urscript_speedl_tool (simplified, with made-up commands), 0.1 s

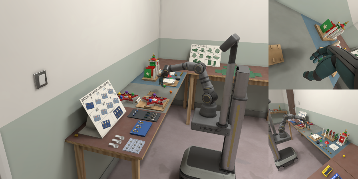R 266 781 2105, 1 100 -1, -19 1 98, 37, tips 13 15 105, 20 64 105, 5 64 105. Base. Camera 1640, 0 37 93, 100 1 0

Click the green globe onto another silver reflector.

speedl(in_tool([-0.127, 0.207, 0.013, -0.01, 0.04, 0.04]), a=5)
rq_move(140)
set_thumb([0.000, 0.000, 0.000])
set_index([0.000, 0.000, 0.000])
set_middle([0.000, 0.000, 0.000])
set_base([0.000, 0.000, 0.00])
